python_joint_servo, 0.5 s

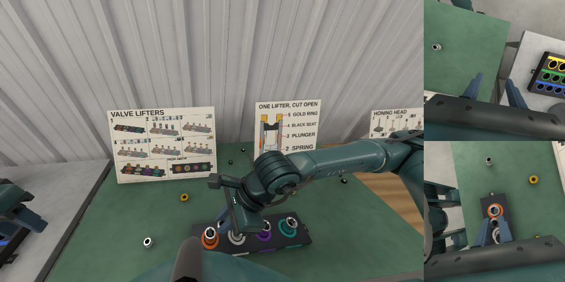R joints 82 47 -91 142 -101 65 6, 265 -54 122, 0 42 -91, 100 0 0, 18. L joints 97 96 -88 132 -85 97 -144, 289 380 173, 0 0 -100, 0 100 0, 50. Torso joints 420. Base. Head -7 38. Camera 115 -11 511, 78 -10 -62, -12 -99 0
right.servo_j([1.430, 0.823, -1.586, 2.485, -1.765, 1.139, 0.098])
right.gripper.move(0.018)
left.servo_j([1.690, 1.674, -1.544, 2.300, -1.480, 1.691, -2.511])
left.gripper.move(0.050)
torso.move(0.420)
base.move(0.000, 0.000, 0.000)
head.move(-0.121, 0.663)

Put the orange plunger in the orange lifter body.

right.servo_j([1.406, 0.708, -1.599, 2.442, -1.830, 1.149, 0.178])
right.gripper.move(0.000)
